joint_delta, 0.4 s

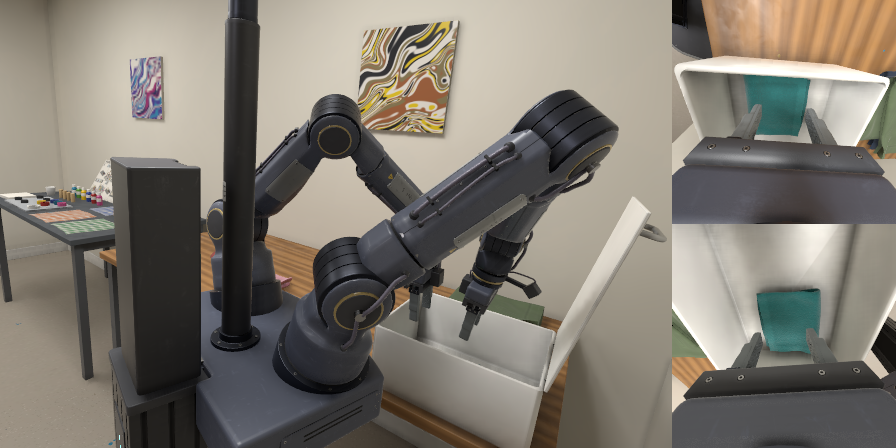R joints 28 34 32 110 -41 44 -77, 442 -198 162, 6 18 -98, -96 -27 -10, 64. L joints -76 67 -52 96 -142 -48 118, 410 -84 163, 11 1 -99, 96 27 11, 63. Torso joints 591. Base. Camera -289 -577 550, 62 75 -23, 78 -62 8

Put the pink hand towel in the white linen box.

R494460538462556576475503 L483466450472475427504503 B500500500
